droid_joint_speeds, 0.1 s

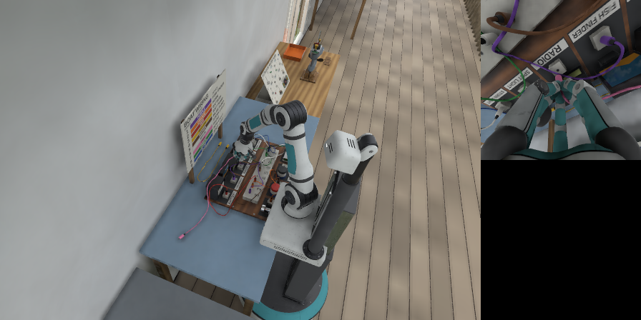R joints 37 21 121 8 33 -45, 442 -267 902, 12 0 -99, 99 1 12, 2, tips 0 -9 147, 8 -2 147, 5 8 147, -6 7 147, -8 -3 146. Torso joints 663. Base. Camera 70 810 2196, 21 -62 -76, -93 -37 4

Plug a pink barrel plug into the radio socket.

[0.00, 0.00, 0.00, 0.00, 0.00, 0.00, 1.00, 0.000, 0.000, 0.000, 0.000, 0.000, 0.000, 0.000, 0.000, 0.000, 0.000, 0.000, 0.000, 0.000, 0.000, 0.000, 0.000, 0.000, 0.000, 0.00]
